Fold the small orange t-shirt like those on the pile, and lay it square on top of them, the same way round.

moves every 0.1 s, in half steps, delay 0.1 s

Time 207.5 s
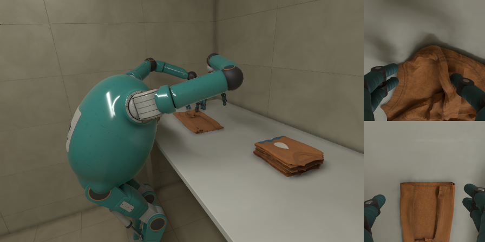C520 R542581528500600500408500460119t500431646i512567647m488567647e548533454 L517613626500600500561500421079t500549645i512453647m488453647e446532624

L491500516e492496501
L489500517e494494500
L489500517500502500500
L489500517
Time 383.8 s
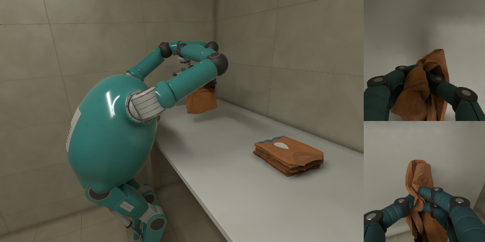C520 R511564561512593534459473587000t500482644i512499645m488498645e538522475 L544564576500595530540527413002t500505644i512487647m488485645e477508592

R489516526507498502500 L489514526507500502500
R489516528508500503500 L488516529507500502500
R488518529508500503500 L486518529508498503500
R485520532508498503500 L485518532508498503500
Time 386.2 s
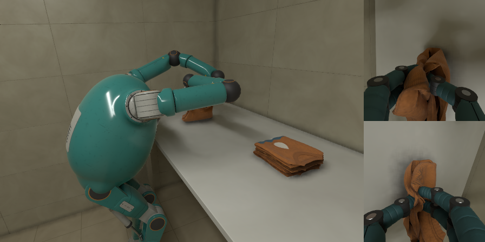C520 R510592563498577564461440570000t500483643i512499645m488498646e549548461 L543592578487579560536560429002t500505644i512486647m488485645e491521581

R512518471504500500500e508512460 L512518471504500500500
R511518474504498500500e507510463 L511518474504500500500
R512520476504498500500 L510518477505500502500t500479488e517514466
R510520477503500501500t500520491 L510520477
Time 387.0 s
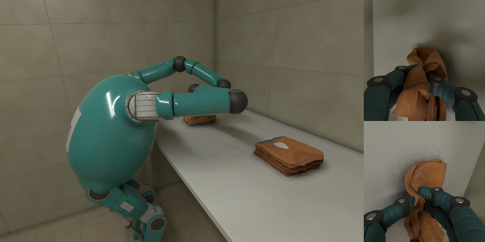C520 R514600552496572569462435566000t500483643i512499645m488498646e551555446 L548600567485574565534566433002t500505644i512486647m488485645e499528567

R508518482503500501500 L508518482503500501500
R507518484 L508518482
R507518484503500501500 L509518484503500501500
R507518484 L508516486
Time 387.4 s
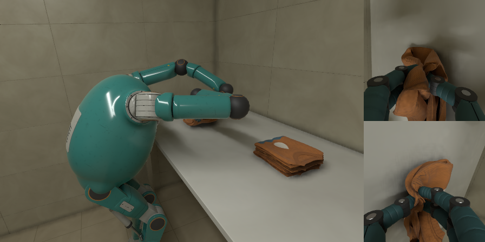C520 R516604548495571570462434565000t500483643i512499645m488498646e551558440 L550604563484573566534567434002t500505644i512486647m488485645e501532563

R507516484 L506514487502500499500
R506514487503498501500 L506514487502500499500
R505514490 L506514487503500501500
R505512490 L505512490
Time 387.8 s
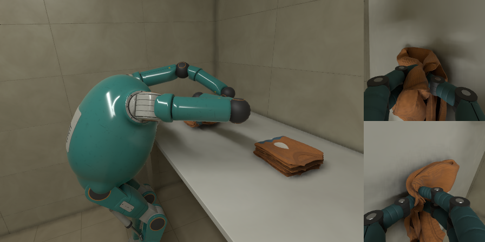C520 R517607545495570571462432563000t500483643i512499645m488498646e551561435 L551607560484572567534568435002t500505644i512486647m488485645e502536559

R505510491 L503510492
R503510492 L503510492
R504508494 L503508492502500499500
R503504497503500501500
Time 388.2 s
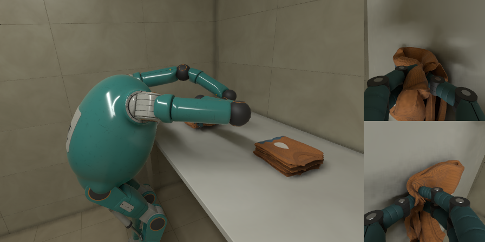C520 R518610543494570572462432563000t500483643i512499645m488498646e551562433 L552610558484572568534569435002t500504643i512486647m488485645e503539556

L500502500
R500500500500500500500
hold
hold
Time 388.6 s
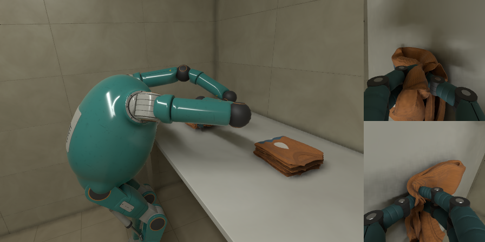C520 R519610543494569572463431562000t500483643i512499645m488499646e550563432 L552610557484571568534569436002t500504643i512486647m488485645e503540555

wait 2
Rt500517493i500489493m500487492 Lt500484491i500519492m500514495
Rt500507498i500504499m500503498 L500498500t500499497i500507496m500504498
R499498498t500496501i500519501m500517500 Lt500515501i500494499m500494500
Rt500492502i500520501m500523501 Lt500519502i500490500m500491501
Rt500489503i500522501m500523501 Lt500520502i500488500m500490501
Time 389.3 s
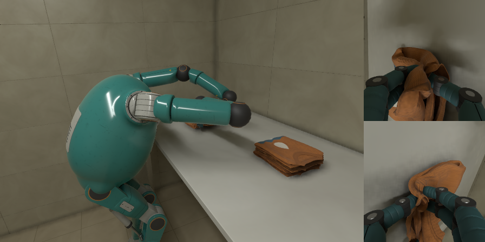C520 R519610542494569572463432563009t500483644i512509646m488508646e550563432 L552610557484571568534569436011t500512644i512485646m488483645e503539555

Rt500493502i500512501m500514501 Lt500511501i500492500m500494501
Rt500498500i500505500m500505500 Lt500503500i500497500m500498500
Lt500499500
Rt500501500m500499500 Li500501500
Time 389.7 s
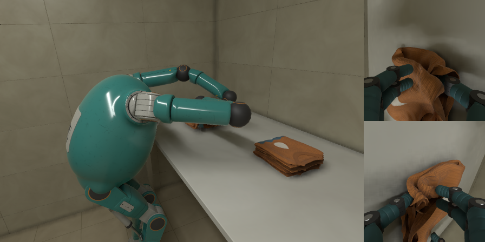C520 R519610542494569572463432563033t500475646i512524646m488525647e550562432 L552610557484571568534569436034t500526645i512475646m488476646e503539555

L500498500
R500498500
L501498497
R500496500 L501498497
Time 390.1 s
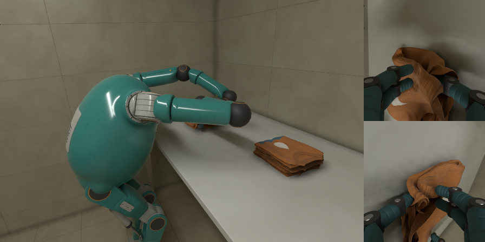C520 R519610542494569572463432563032t500475646i512524646m488524647e550562432 L552610557484571568534569436032t500525645i512476646m488476646e503539555

L500498500
R500498500 L500496500
hold
R500498500 L500498500
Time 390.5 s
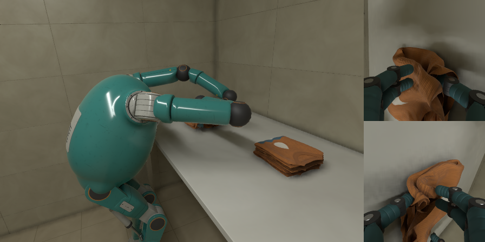C520 R519610542494569572463432563032t500475646i512524646m488524647e550562431 L552609557484571568534569436032t500525645i512476646m488476646e503539555

hold
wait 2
R499500498t500499500m500501500 Lt500501500i500499500m500499500
R502500495497500499500t500491500i500509500m500509500 L502500495497500499500t500510500i500490500m500490500
R505500490495502498500t500483500i500517500m500517500 L505500490495500498500t500518500i500482500m500482500
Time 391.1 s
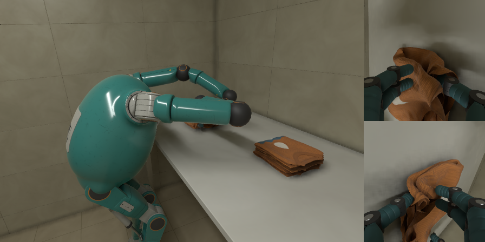C520 R519609542494569572463432563032t500475646i512524646m488524647e550562431 L552609557484571568534569436032t500525645i512476646m488476646e503539555

R506500487495502498500 L507500484493500498500t500524500i500475500m500476500
R506500487493500498500i500510500 L507500484493500498500t500522500i500478500m500478500
R505500485492500497500 L507500484492500497500i500485500
R507498484492502497500e500480496 L509500484490502495500
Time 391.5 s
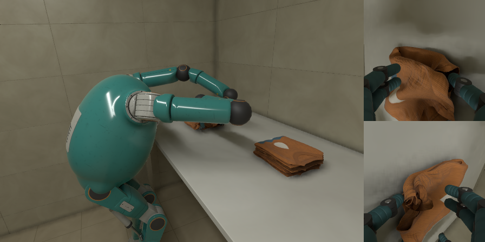C520 R520609540495572569462435566063t500459646i512539646m488539647e550560431 L553609554485574565535566433078t500548646i512453647m488453647e503539554

R507498484490502497500e501476497 L508498482490502495500
R507500484490500495500 L508498482490500495500
R506500483490500495500 L510500481490500495500
R508500482490502497500 L510500481490500495500
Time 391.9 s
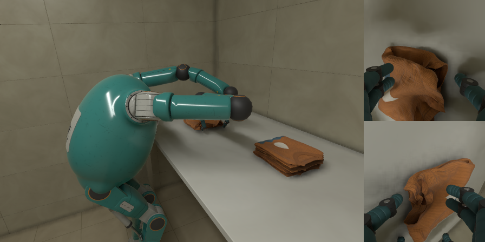C520 R521609536498577564461440570065t500458646i512541646m488541647e551555430 L555609550488580559536559428092t500555646i512446647m488446647e503538555

R508498482490502497500 L509500479488502496500
R508498482490502495500 L510498477488502496500
R508496482488502496500 L510496477488500496500
R507496480488500496500 L510494477488500496500
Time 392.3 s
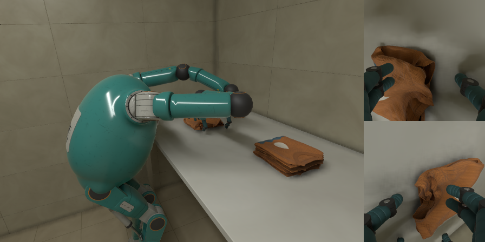C520 R523609532501581558460447575065t500458646i512541646m488541647e550552429 L557609546491585552537552423092t500555646i512446647m488446647e503538555

R509494479488500496500 L510494477486500497500
R508494482488502496500 L509492479486500497500
R508492482488502496500 L508492486486500497500
R506492483488500496500 L503490492486500497500
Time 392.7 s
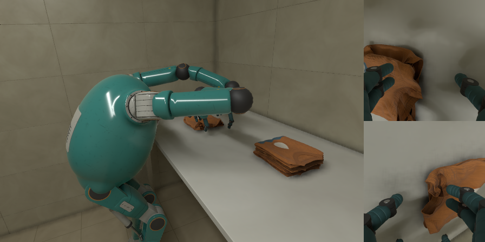C520 R525608528504586551459455580065t500458646i512541646m488541647e550548429 L560608540493590543539543418092t500555646i512446647m488446647e503537555

R507490484488500496500 L501484497486500497500
R506492487488498496500 L499474503485502495500
R505490490488496496500 L498464505485502495500
R505486491488494496500 L498458507485500495500
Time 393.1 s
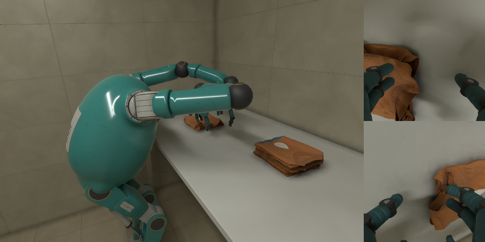C520 R527606524507590543458464583065t500458646i512541646m488541647e550545430 L560604539496594534539533414092t500555646i512446647m488446647e502534561

R505482491488492496500 L499456509485500495500
R503482490488492496500 L498454507485500495500
R503480492488492496500e498474507 L498454507485500495500
R503480492488492496500e497472510 L499458509487500494500
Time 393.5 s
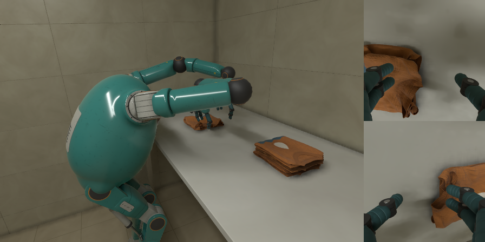C520 R528603522507593535452473584065t500458646i512541646m488541647e550541432 L560594541500597523540521411092t500555646i512446647m488446647e498528569

R502480493490494497500 L498466511490500497500
R502480493490494497500 L496472512493500498500
R504480494488492496500 L496472517495500498500
R504480494488492496500 L495472519495502498500
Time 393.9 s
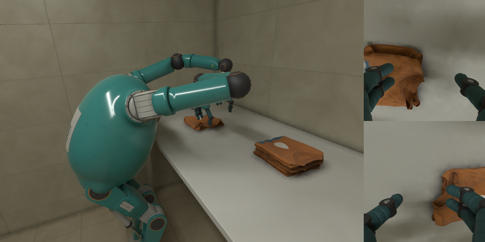C520 R528599520508596528448481583065t500458646i512541646m488541647e549536434 L560586543502599515541513410092t500555646i512446647m488446647e495524574

R503482492490492497500 L492474523
R504484494493490498500 L490476523496500500500
R504486494494490500500 L489478526496500500500
R504486494494490500500 L488478530495500498500
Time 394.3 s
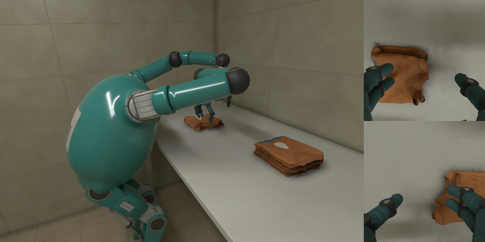C520 R529595518509597521442488580065t500458646i512541646m488541647e549533436 L558581547504599512540509409092t500555646i512446647m488446647e492521580

R504486494494490500500 L488480530e480484525
R504486494494490500500 L487480533497500499500
R504486494493490498500 L487482533497500499500
R503488497494490500500 L487484533496500500500
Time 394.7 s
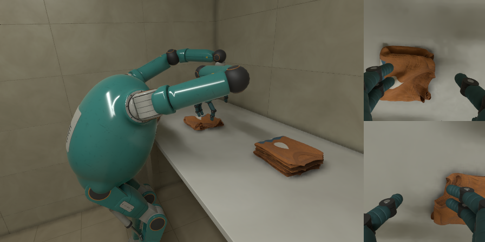C520 R530592517507598517436491576065t500458646i512541646m488541647e548531436 L555576554505599509540506409092t500555646i512446647m488446647e487518586

R503490497494492500500 L487486533496500500500
R502490495494492500500 L487488533
R502488495496492500500 L486488531497500499500
R503490497496492500500 L486490531497500499500
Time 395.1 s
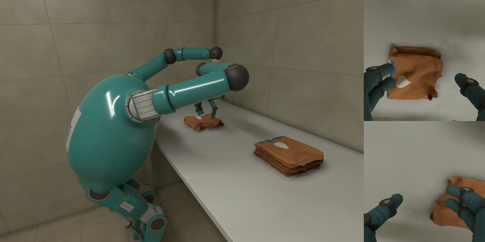C520 R531589516506599513431495572065t500458646i512541646m488541647e548530437 L553573561506600507540504408092t500555646i512446647m488446647e483518592

R503490497496494500500 L488490530497500499500
R501492497496494500500 L488492530497500499500
R501492497496494500500 L489494526497500499500
R501494497496494500500 L490494523
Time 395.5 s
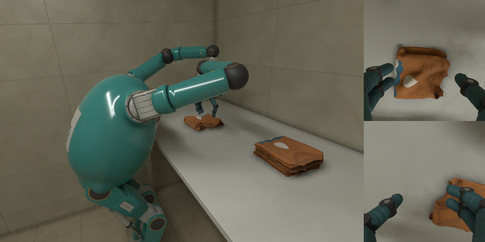C520 R531587515506599510427497568065t500458646i512541646m488541647e548529437 L550571568507600504540501408092t500555646i512446647m488446647e478517598

L494496513
hold
L500500500
hold
